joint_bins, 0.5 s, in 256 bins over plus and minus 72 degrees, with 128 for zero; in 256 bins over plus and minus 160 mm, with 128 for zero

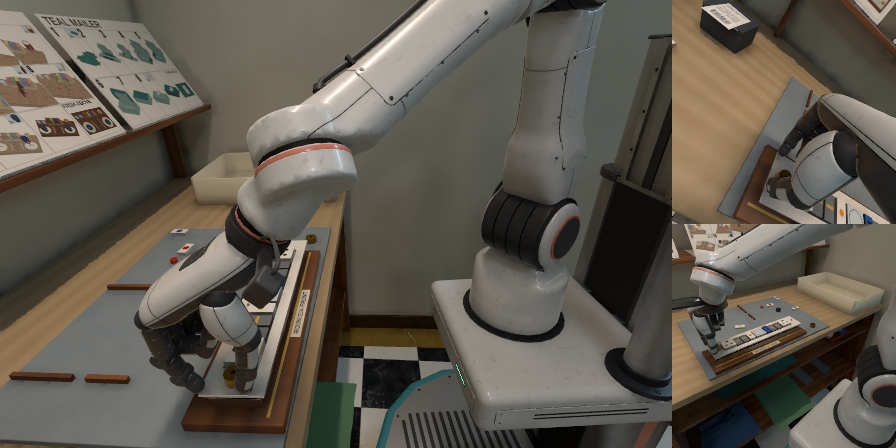R joints -32 -3 121 -48 43 51, 532 220 82, -1 0 -100, 100 -10 -1, 22, tips 19 33 177, 22 92 178, 9 62 105, -14 57 94, -31 56 85. Torso joints 362. Base. Camera 371 519 429, 1 -90 -45, -100 2 -6

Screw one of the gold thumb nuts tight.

125 125 131 126 130 131 26 128 128 128 128 128 128 128 128 128 128 128 128 128 128 128 128 128 128 128
